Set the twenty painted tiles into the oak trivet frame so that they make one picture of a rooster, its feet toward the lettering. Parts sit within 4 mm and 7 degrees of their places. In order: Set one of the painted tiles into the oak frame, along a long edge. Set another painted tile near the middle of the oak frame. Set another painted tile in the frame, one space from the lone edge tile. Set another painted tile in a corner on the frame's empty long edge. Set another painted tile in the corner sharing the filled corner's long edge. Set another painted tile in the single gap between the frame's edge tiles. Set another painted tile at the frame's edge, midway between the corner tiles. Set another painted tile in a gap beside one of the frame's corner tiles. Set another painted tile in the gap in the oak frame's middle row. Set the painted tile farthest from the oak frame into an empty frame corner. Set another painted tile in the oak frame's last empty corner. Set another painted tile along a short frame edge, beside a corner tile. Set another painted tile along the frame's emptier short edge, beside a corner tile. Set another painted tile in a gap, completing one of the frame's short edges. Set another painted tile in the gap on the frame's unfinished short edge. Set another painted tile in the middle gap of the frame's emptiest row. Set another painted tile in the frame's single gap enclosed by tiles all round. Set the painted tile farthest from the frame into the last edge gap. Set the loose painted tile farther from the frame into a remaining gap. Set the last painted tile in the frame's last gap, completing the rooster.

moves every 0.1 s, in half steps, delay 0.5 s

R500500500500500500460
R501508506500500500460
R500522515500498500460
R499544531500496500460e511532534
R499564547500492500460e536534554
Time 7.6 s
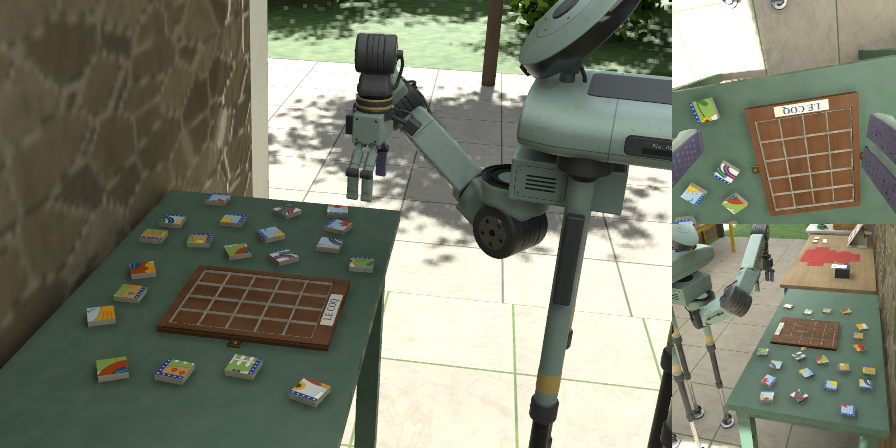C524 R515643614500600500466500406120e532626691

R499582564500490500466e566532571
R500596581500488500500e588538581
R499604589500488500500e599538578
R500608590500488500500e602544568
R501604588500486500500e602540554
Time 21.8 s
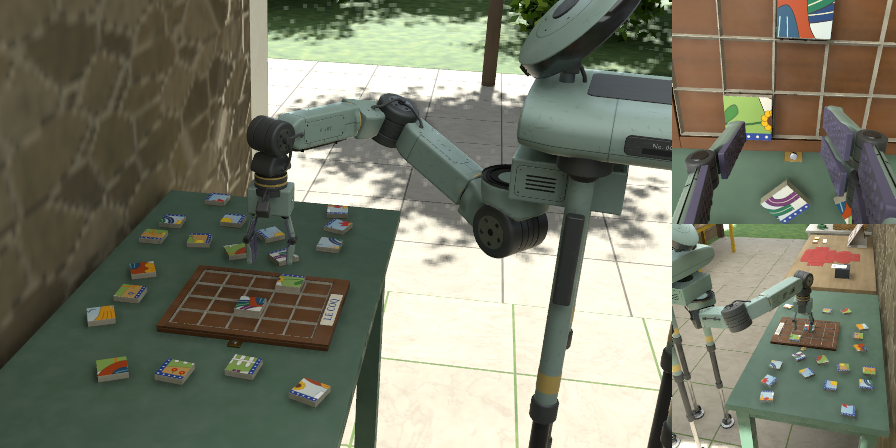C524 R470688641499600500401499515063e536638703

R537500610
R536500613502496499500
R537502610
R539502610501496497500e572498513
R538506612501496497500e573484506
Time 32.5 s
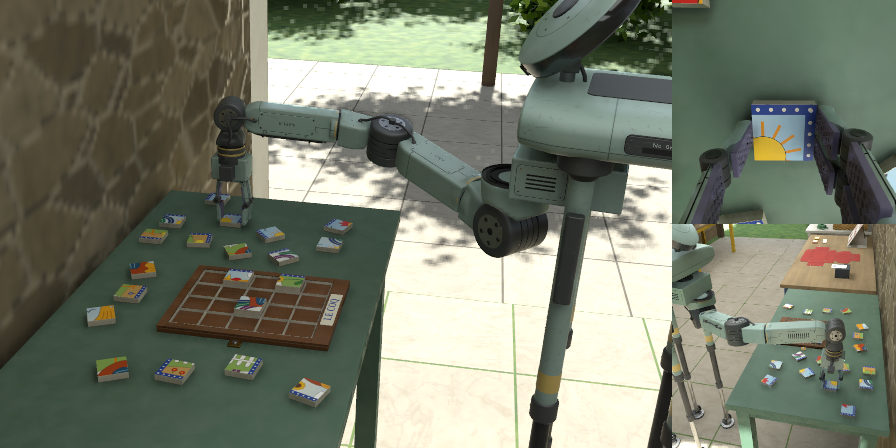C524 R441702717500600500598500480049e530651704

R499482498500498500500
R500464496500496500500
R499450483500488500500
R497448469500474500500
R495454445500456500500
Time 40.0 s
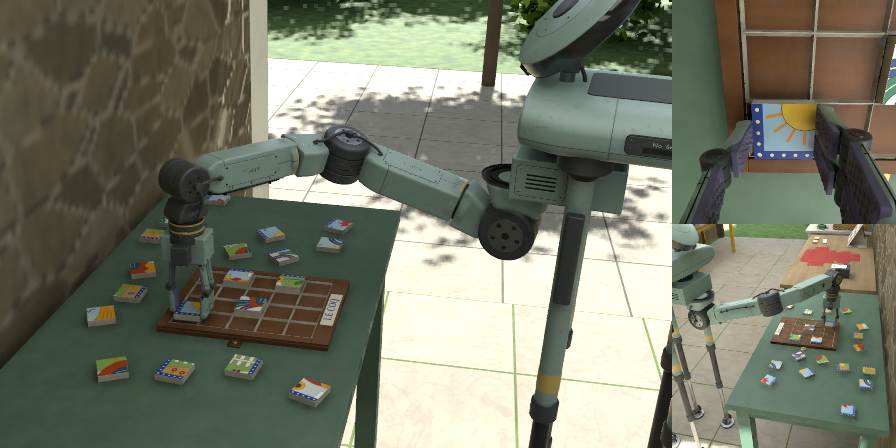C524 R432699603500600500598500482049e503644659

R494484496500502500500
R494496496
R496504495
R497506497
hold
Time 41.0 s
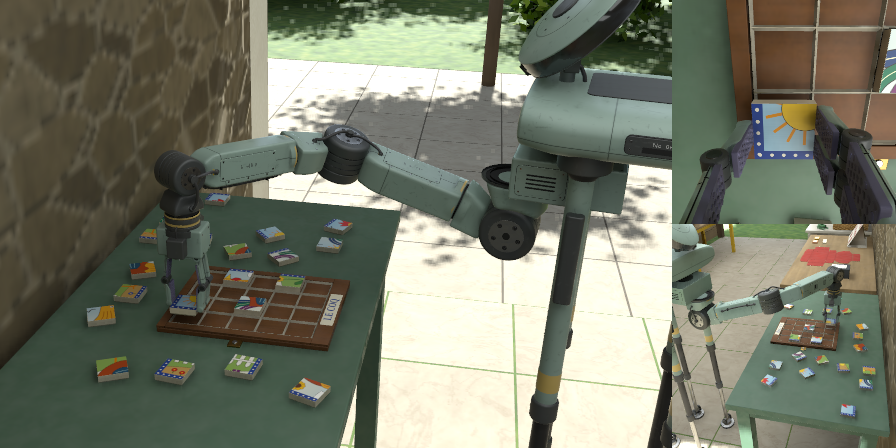C524 R431695602500600500598500481049e503643656

R500518500
R500514500
R500508500502500499510
R500502500502500499508
R499502498500500500500
R500500500
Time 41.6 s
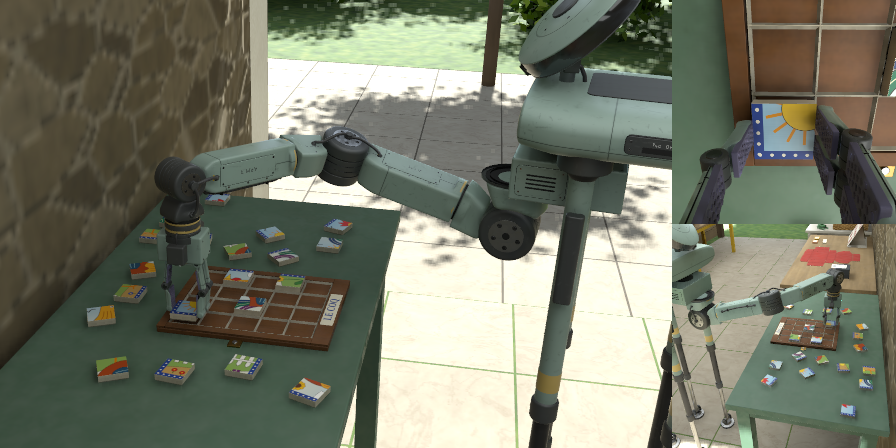C524 R431699602500600500598500481049e503644657

hold
hold
hold
R500490500
R499480498500498500506
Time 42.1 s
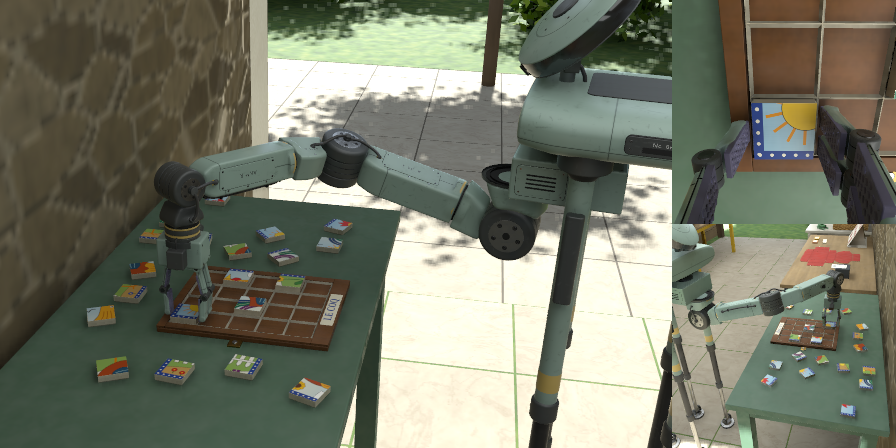C524 R431700602500600500598500481057e502645656

R501472493500488500500
R500470487500474500500
R502474479500458500500
R500482471500444500500
R499488465500430500500
R501494460500424500500
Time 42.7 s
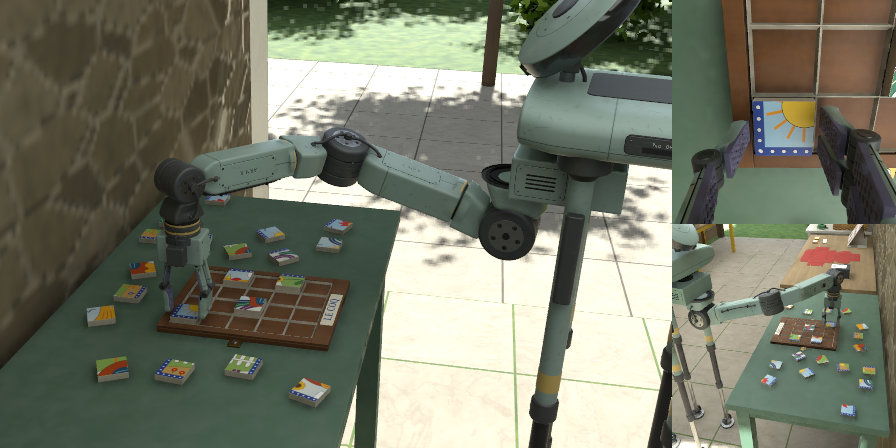C524 R431697602500600500599500483062e503643655

R501498460500422500500
R501500460500420500500
R501502460500420500500
R503500459498418501500
R502500462498420501500
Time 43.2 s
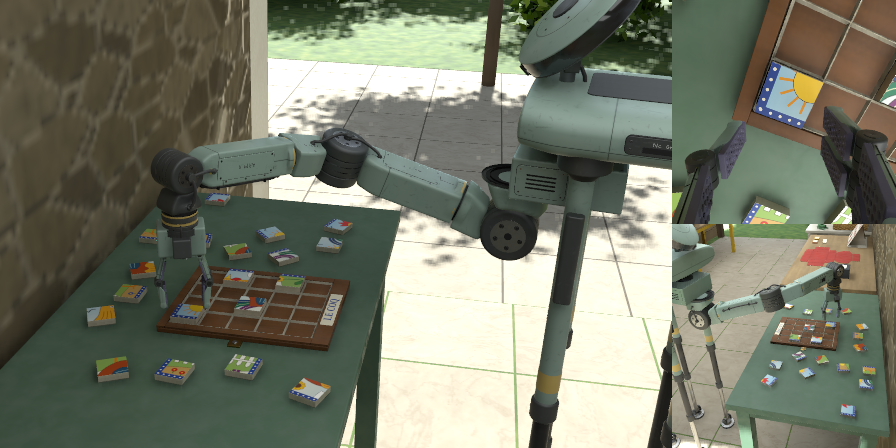C524 R431691594500600500594500533063e501643648

R501500460500418500500
R501500460500420500500
R501500460500422500500
R501500460500420500500
R501502460498420501500
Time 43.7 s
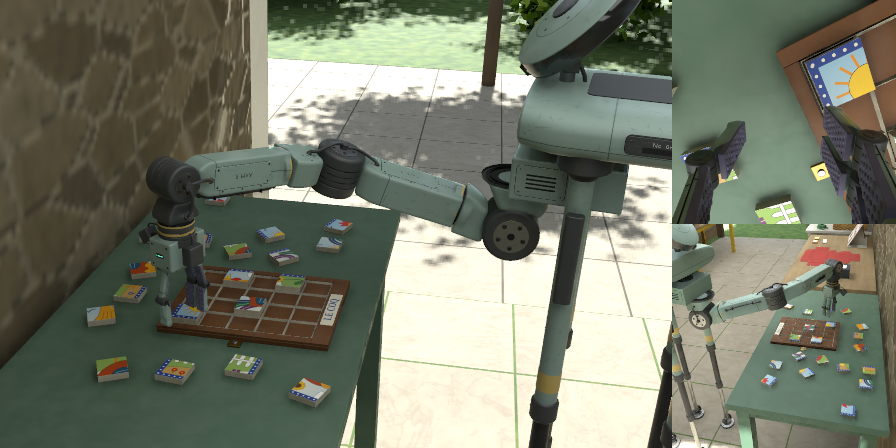C524 R431691583500600500546500589063e500645639

R501504460498420501500
R501508460500418500500
R501512460501420502500
R500518462498424501500
R500520467500432500500
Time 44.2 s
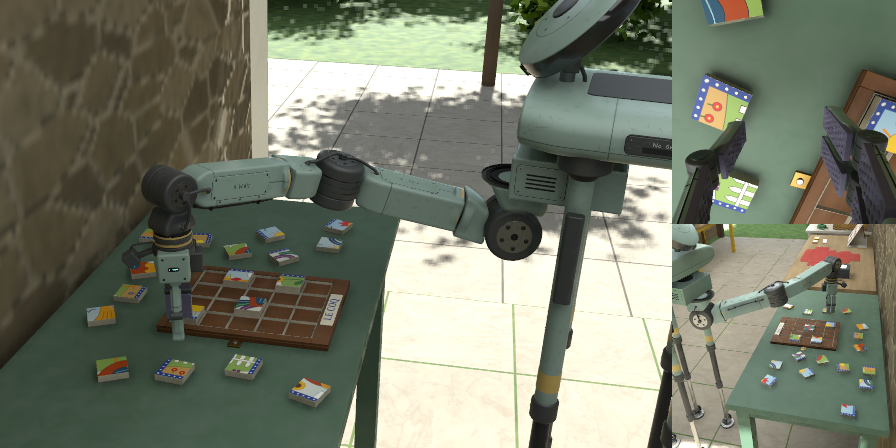C524 R432691572501600500473500596063e499647628

R500518471500444500500
R502514479500462500500
R500510491498480501500
R500506496498490501500
hold
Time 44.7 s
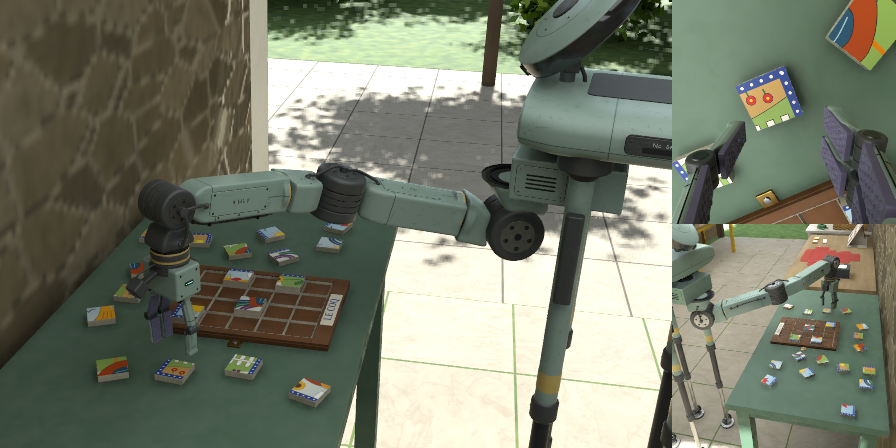C524 R432695562501600500415501553063e500650617

hold
hold
R498508501
R498518501
R498522501
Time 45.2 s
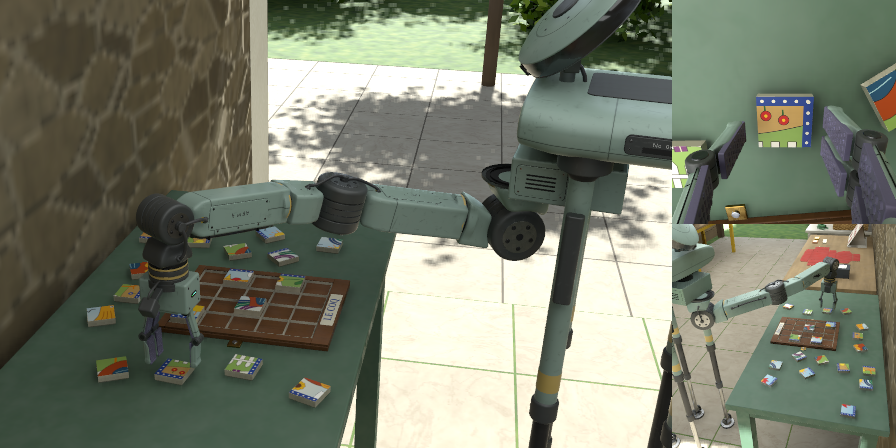C524 R432697558500600500404500529063e500652615

R498518501501500502480
R498512501
R500506500500500500500
R500502500
hold
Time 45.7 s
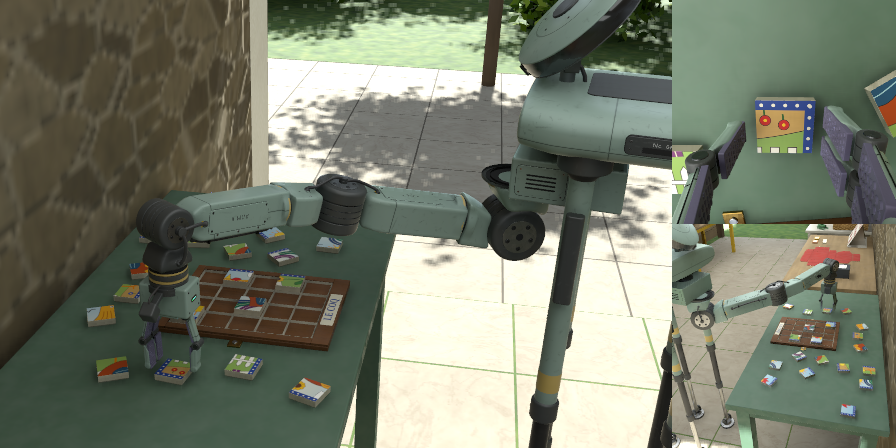C524 R432701558500600500404500529063e500653615

hold
hold
R500500500500500500490
hold
hold
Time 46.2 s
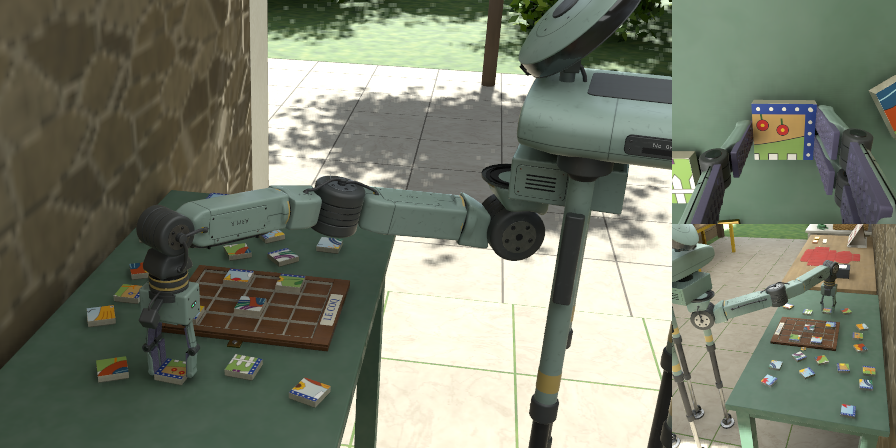C524 R431702558500600500404500529049e500654616

R500486500
R503470501500498500500
R512456508500488500500
R525452517500478500500
R542458529500462500500
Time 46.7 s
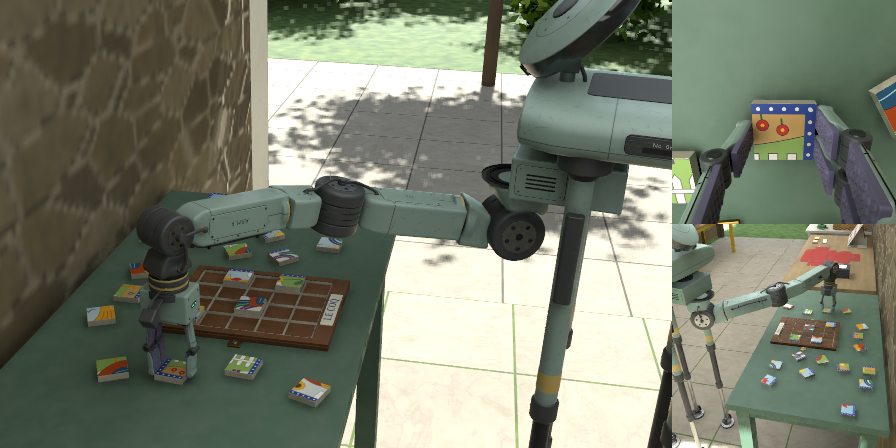C524 R431702558500600500404500529049e500654616

R557468538500448500500
R567482546501436497500
R577490553501428497500
R580494554501426497500
R581498553501424497500
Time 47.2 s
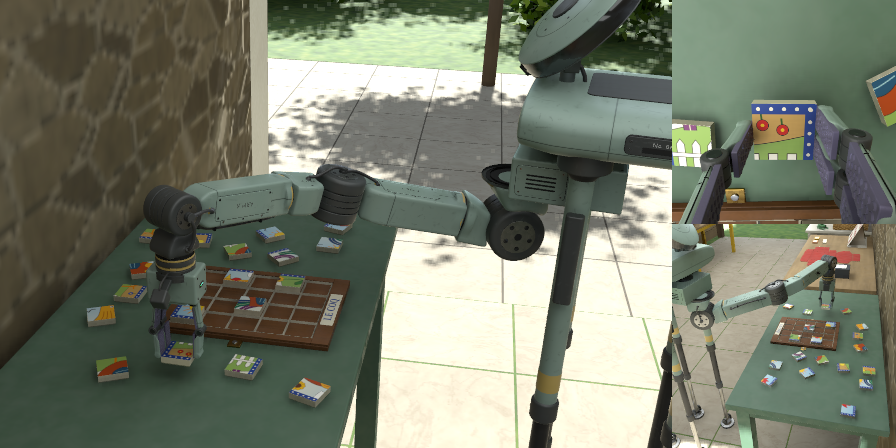C524 R437692561499600500401499512049e499648625

R581504553500424496500e512514583
R580508554500426496500e513524580
R577510553501426497500e522504576
R576514551501428497500e528490571
R569516545501438497500e524502562
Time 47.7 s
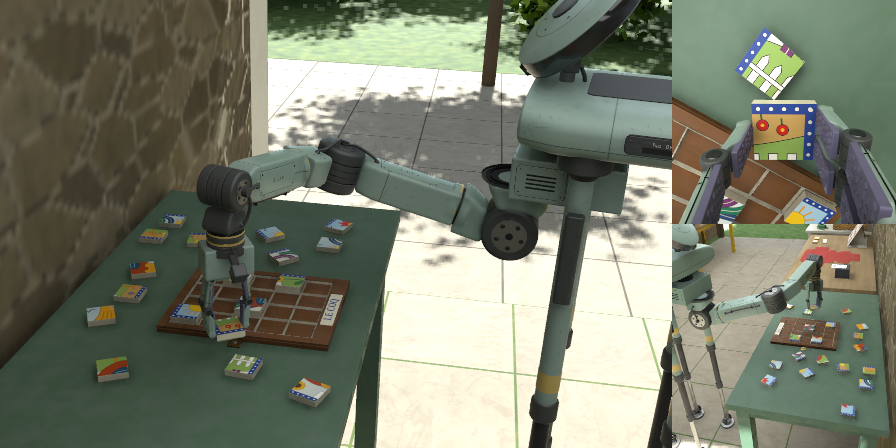C524 R457689575498600500414499450049e501646652

R553516535501450497500e516514545
R538516525501464497500
R525510515499478498500
R510504507499490498500
hold
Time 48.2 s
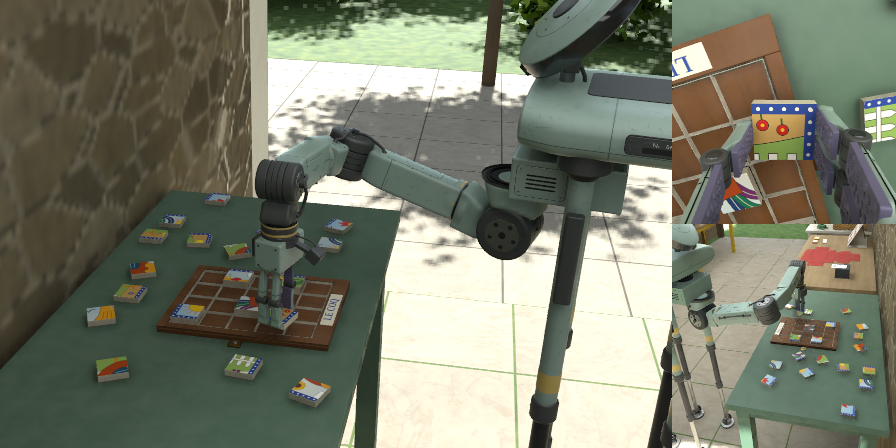C524 R478692588499600500462500407049e507647672

hold
hold
R500508500
R502518499
R500522500
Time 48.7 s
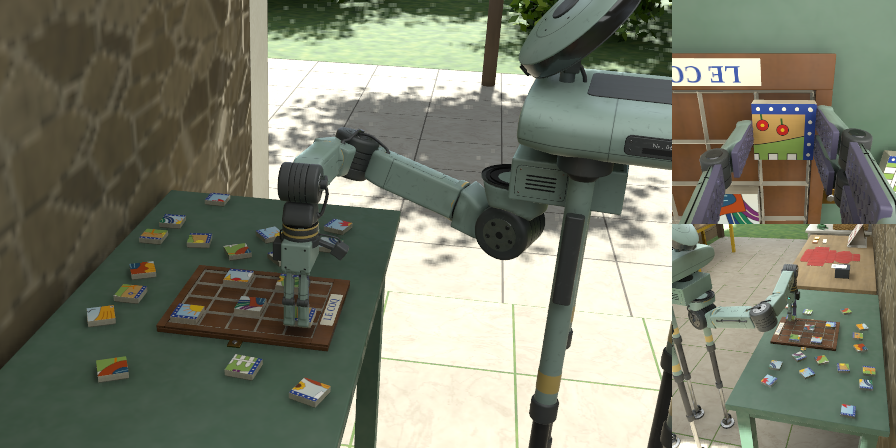C524 R484695592500600500481500402049e509650677

R500520500501498502500
R500514500
R500508500500500500510
R500502500499500498508
hold
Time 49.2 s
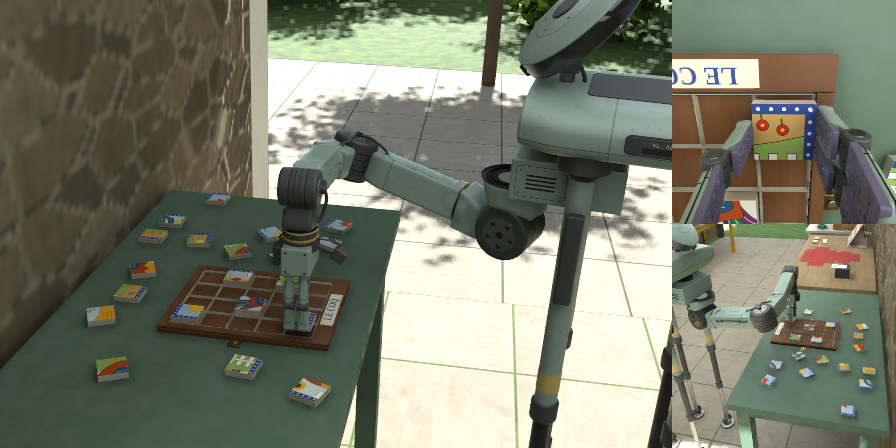C524 R484698592500600500481500402049e509652677

hold
hold
hold
R500490500
R500480496500502500506
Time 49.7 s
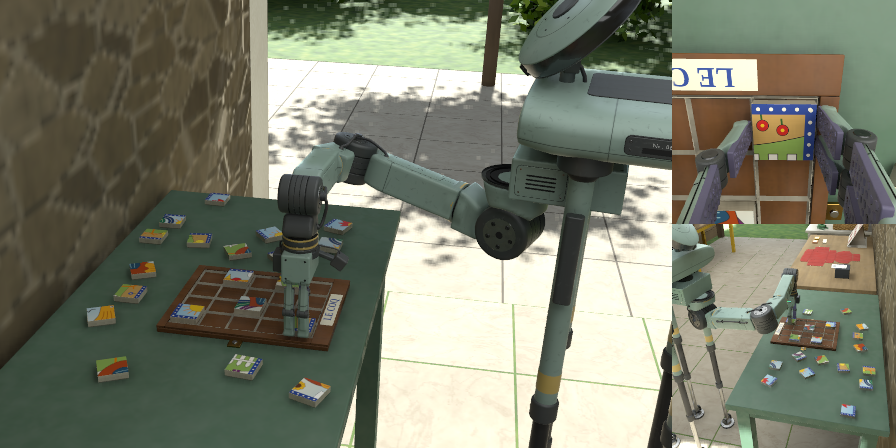C524 R484700592500600500482500402057e508653677

R501472484500504500500
R505470467500506500500
R508472441501512502500
R509482423501516502500
R512492406500518500500
R512502397500520500500
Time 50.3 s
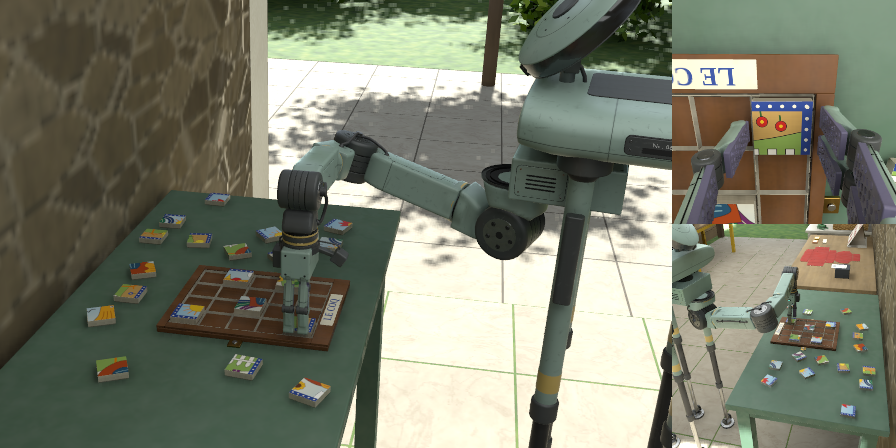C524 R484696590500600500480500402063e508651676

R514510392500522500500
R513516395498522501500
R511520409498518501500
R508520426498514501500
R506516451498510501500
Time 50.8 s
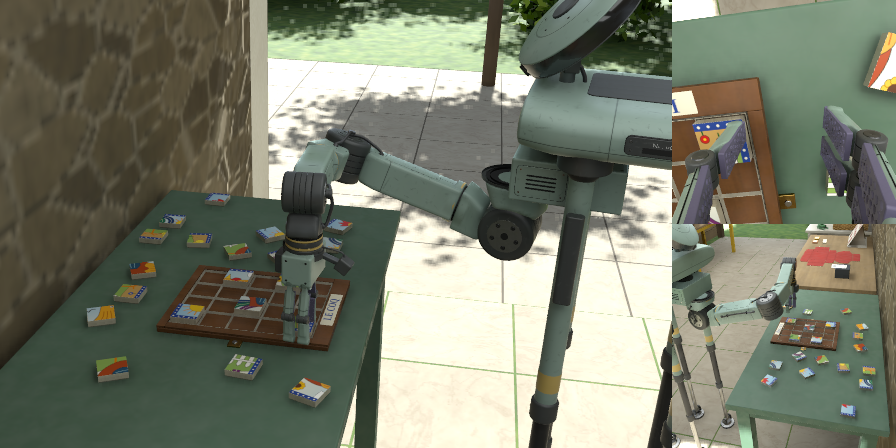C524 R486692569500600501466501406063e502645656

R505510472498506501500
R500506487
R500502496
hold
hold
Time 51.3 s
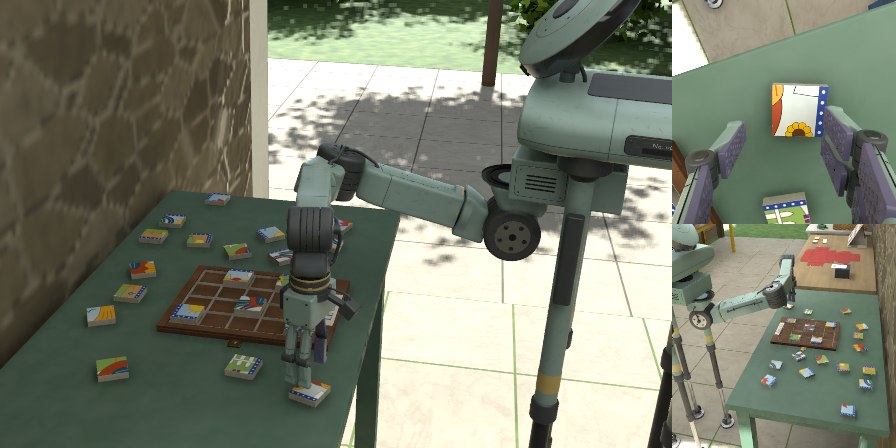C524 R489697546500600501451501413063e500645635

R500510500
R498520501
R498524501
R500518500500500500480
R500512500
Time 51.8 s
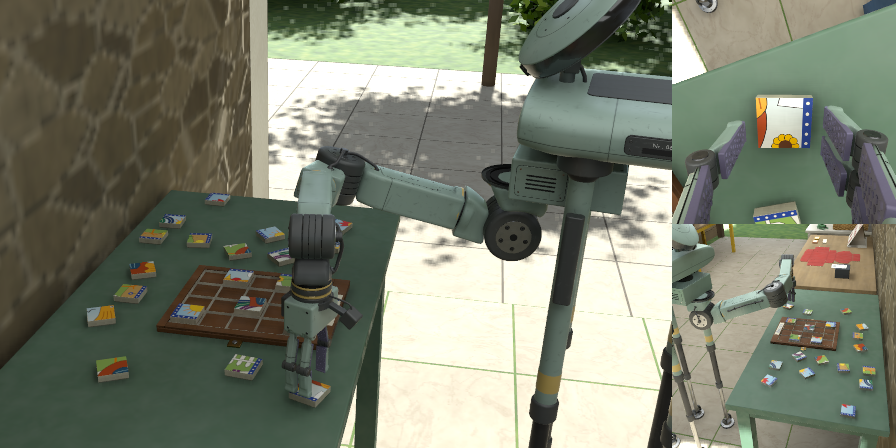C524 R489697544500600500451500413063e500646633

hold
hold
R500500500
hold
hold
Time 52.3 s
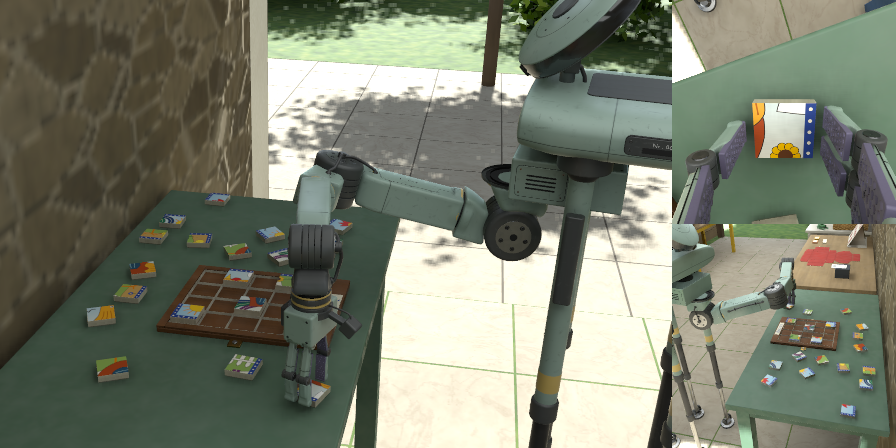C524 R489702544500600500451500413057e499648634

R500500500500500500490
hold
hold
R500484500
R499466503500504500500
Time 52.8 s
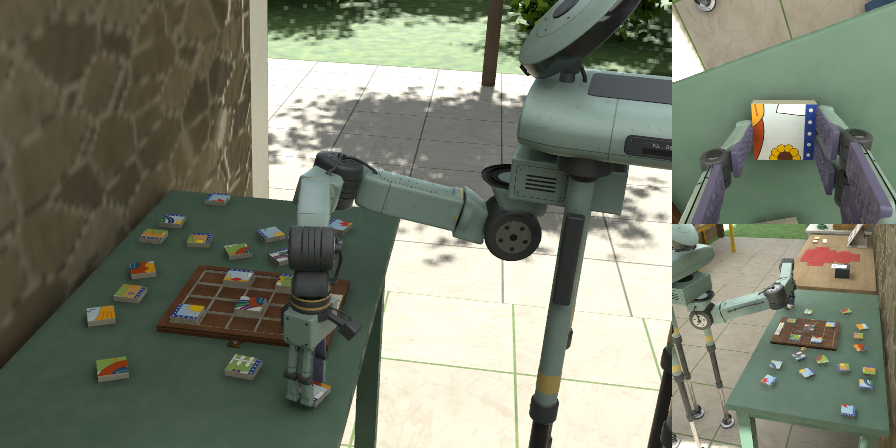C524 R489702544500600500451500413049e499648634

R496452515500514500500
R492448530500526500500
R488458550500542500500
R483468567500558500500
R477478583500572500500
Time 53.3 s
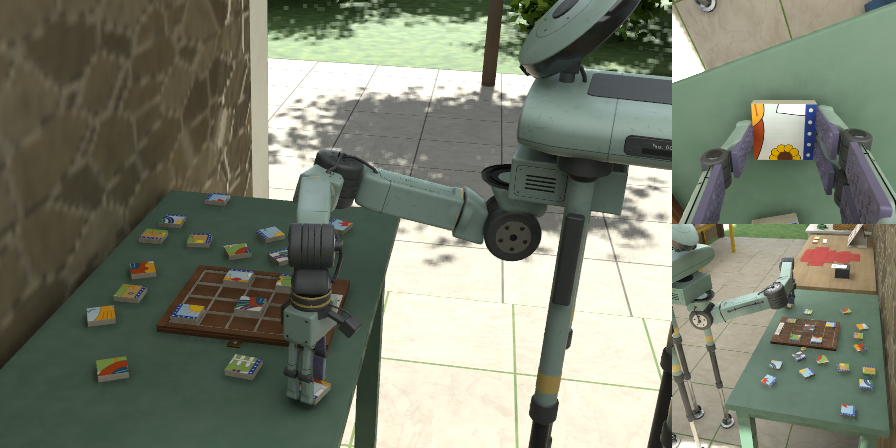C524 R489699544500600500450500414049e499646634

R475488590501578497500
R475494590502580499500
R475498593502582499500e521498579
R475500593500582500500e517514576
R473502594500584500500e526506576
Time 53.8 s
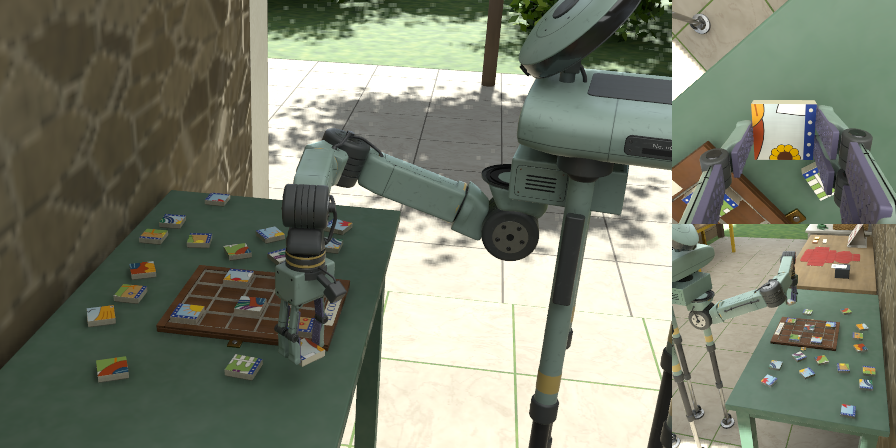C524 R485689560499600500417499445049e503639648

R475500590502580499500
R476498592502582499500
R475498593500582500500e532508565
R475500593500580500500e531516563
R475506593502582499500e537504556
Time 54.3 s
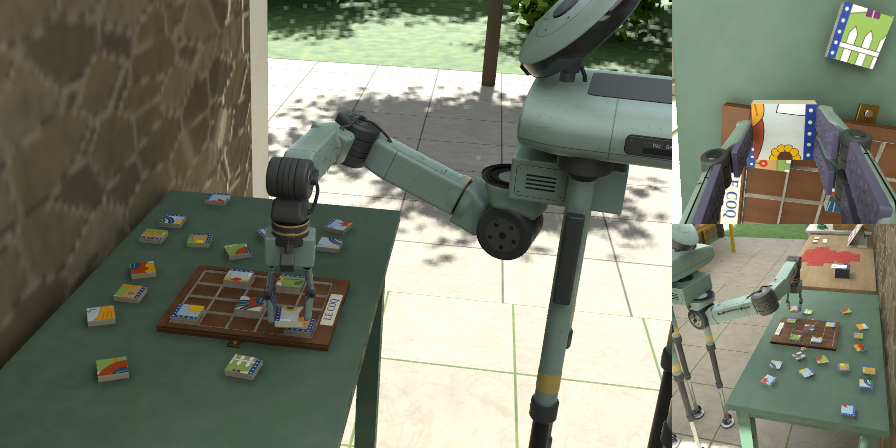C524 R478688585500600499402500519049e509638670

R475508593502582499500
R475514593500582500500
R476518588500578500500
R479520580502570499500e526518538
R483520563503558501500e517528532
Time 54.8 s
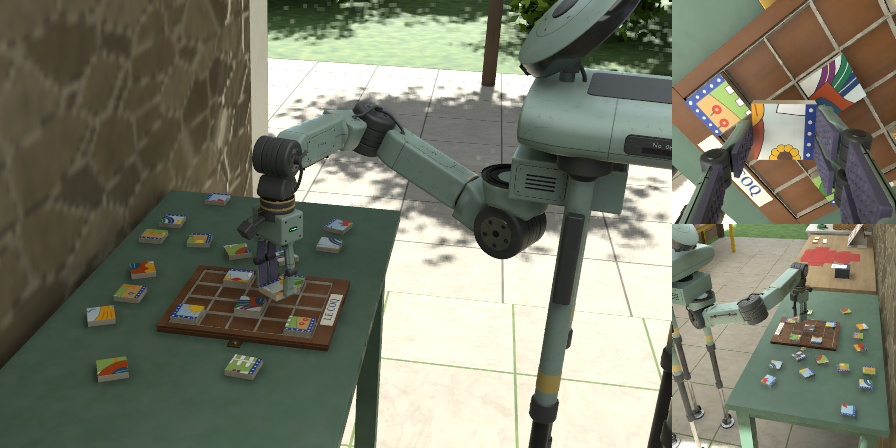C524 R472688611500600500443500582049e520638687

R487518543501540502500e512520521
R493512528500522500500
R497504512500510500500
hold
hold
